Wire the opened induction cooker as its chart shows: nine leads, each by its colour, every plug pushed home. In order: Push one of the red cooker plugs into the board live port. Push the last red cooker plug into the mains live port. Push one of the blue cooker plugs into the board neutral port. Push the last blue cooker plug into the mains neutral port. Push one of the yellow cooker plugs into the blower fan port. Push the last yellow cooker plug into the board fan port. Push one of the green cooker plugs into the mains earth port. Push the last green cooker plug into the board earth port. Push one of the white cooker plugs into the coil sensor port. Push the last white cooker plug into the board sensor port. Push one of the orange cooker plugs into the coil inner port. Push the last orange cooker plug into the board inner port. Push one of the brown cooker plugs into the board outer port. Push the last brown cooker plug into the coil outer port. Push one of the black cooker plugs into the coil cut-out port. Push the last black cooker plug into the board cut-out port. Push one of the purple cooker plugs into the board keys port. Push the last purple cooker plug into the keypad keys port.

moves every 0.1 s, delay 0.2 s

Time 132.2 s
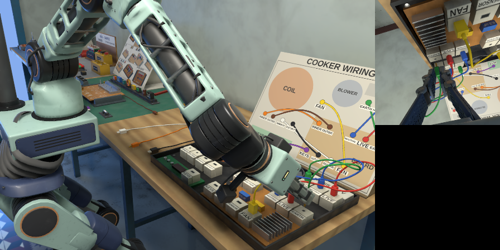C522 R554593391562566542445499583011e463498417

hold
hold
R500504500
R500507501
R500507501
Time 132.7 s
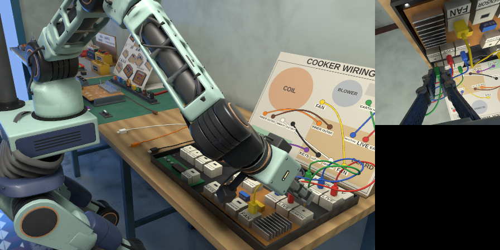C522 R554593391562566542445499583011e463498417

R500505500
R500505500
R500506500
R500508500
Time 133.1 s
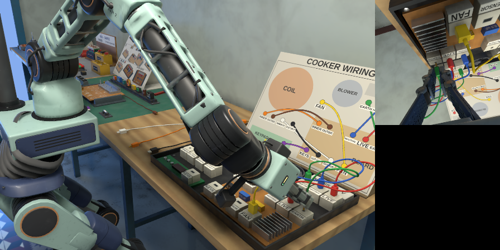C522 R554596391562566542445499583011e463500416

R500510500
R500512500
R501514500500500501500
R501514500
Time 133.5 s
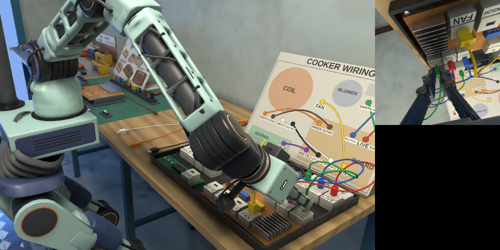C522 R554597391563565542444499583011e463501415

R501510500
R501504500
R501500501
R501499501
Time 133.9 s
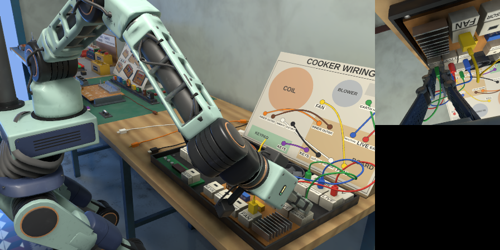C522 R554598391563565543444499583011e463502415

hold
hold
hold
hold
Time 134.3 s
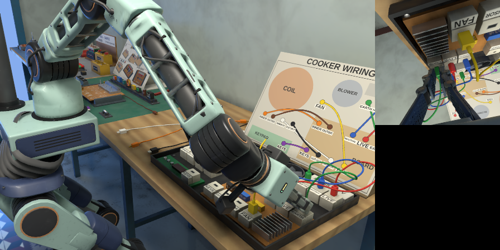C522 R554598391562566542445499583011e463501416

R501499500
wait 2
R501499501500500500514
hold
R500500500
hold
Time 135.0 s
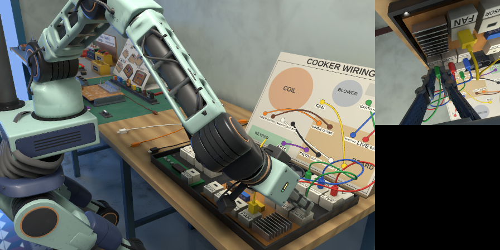C522 R555598391562566542444499583024e464501416

R496497497
R490490494499500501500
R484481489497499504500
R479474486495498507500
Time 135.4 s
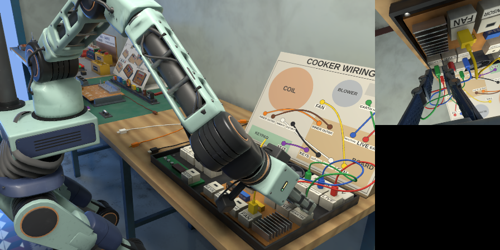C522 R553596390561567542445499583025e462499416

R478467488492496509500
R479459493489493509500
R483454499487490507500
R489454504486488504500e496473527
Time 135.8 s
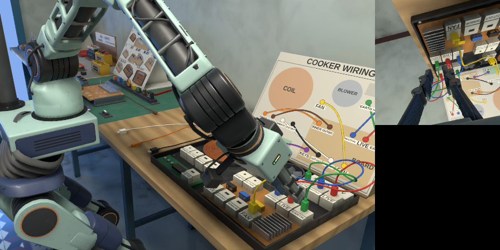C522 R544582385551578537440502580025e460489423

R493456510486487502500
R495459517486487501500
R494467524486487502500
R495476531487487503500
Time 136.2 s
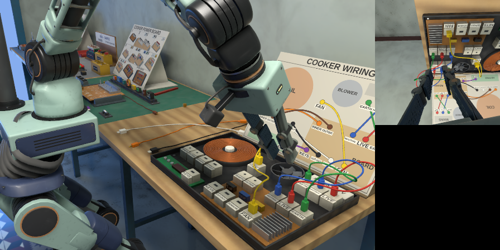C522 R540563389543586527426516566025e456477435

R496484538487487504500
R495489543487487505500
R494493546487487505500
R494497548487487505500
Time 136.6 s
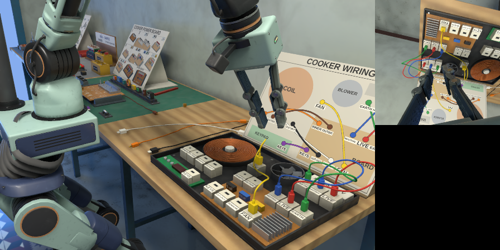C522 R537555404534593517414523546025e450467450

R495501550487488506500
R495503552487488506500
R495504553487488505500
R495505552487488504500
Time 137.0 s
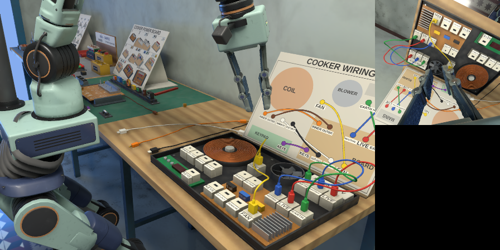C522 R535555426525597503406524524025e443460463

R495507552487488504500
R496508552486488503500
R497508550486488502500
R497509549487488502500
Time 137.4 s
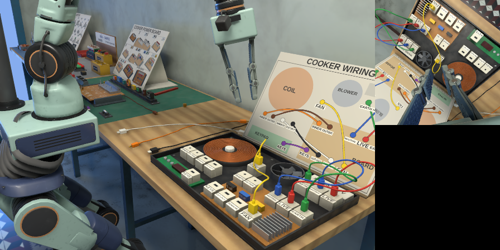C522 R533557448521597486402522501025e437457473

R498510548487487501500
R499512546486487501500
R500513545486487500500
R501513544487487500500
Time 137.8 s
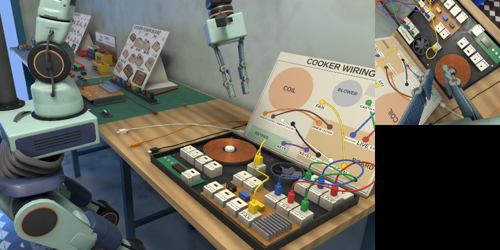C522 R531561469524593471404518478025e436457481

R501514541487487499500
R502516539487487499500
R504517538488486498500
R505518535488486498500
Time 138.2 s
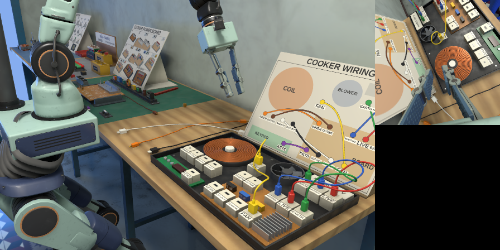C522 R532568487532585458411513457025e440460490

R505520533488486498500
R506523533488486497500
R507525531489486496500
R507528529490487496500
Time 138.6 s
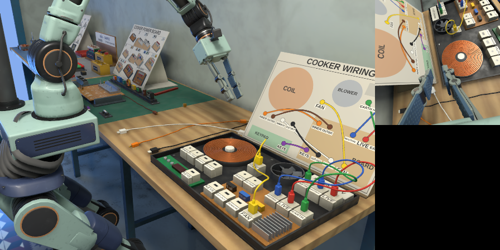C522 R534576502545575452423506437025e446465502

R507531524491488496500
R506530517493491497500
R504525509496494498500
R503519503
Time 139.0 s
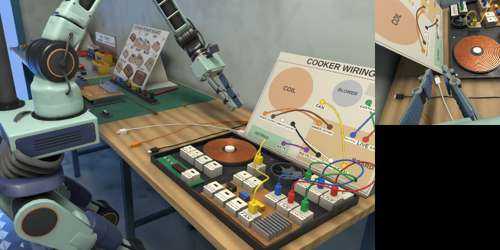C522 R537589513557566450434500425025e451475516

R501512500
R501504500
hold
R500500500
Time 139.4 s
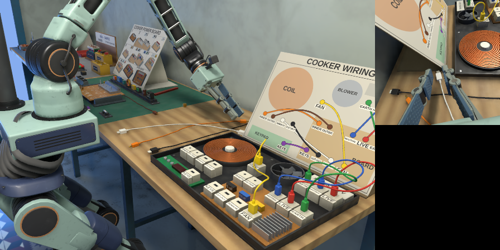C522 R538595513559564451436500423025e453478519

hold
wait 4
R502506498500499500500
R505513497
R506518497500498500500
